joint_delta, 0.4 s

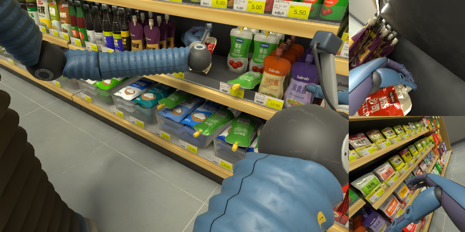R joints 30 25 -35 106 3 -32 110, 797 -17 657, 45 86 -26, 89 -46 0, 116, tips 15 -27 139, 23 111 142, 6 111 142, -11 111 137. L joints 21 22 -2 79 110 80 0, 733 694 549, 71 70 2, 70 -71 -3, 0, tips 18 -35 144, 23 -47 139, 5 -47 139, -15 -147 125. Torso joints 208. Camera 468 -317 866, 10 81 -58, 99 -13 -2

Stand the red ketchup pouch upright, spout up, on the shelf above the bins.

R500500500500500500500500 L486503463505391552624500t498491499i499505497m500507496r500500500
